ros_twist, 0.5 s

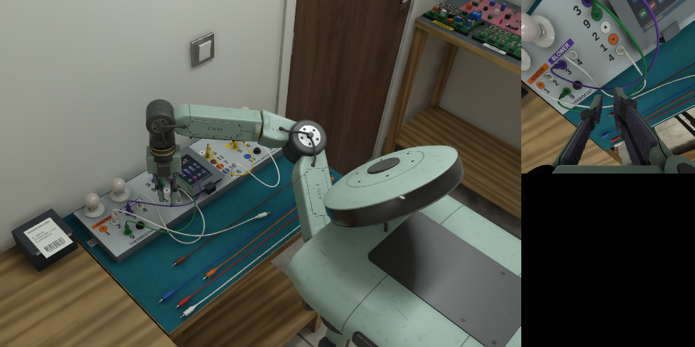R 708 87 999, -7 6 -100, -61 -79 0, 18. Base. Camera -166 676 2112, 48 -52 -70, -70 -71 5

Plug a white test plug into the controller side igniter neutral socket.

twist: {linear: {x: -0.126, y: -0.186, z: -0.018}, angular: {x: -0.07, y: -0.06, z: -1.07}}
gripper: {position: 0.018}
cmd_vel: {linear: {x: 0.000, y: 0.000}, angular: {z: 0.000}}
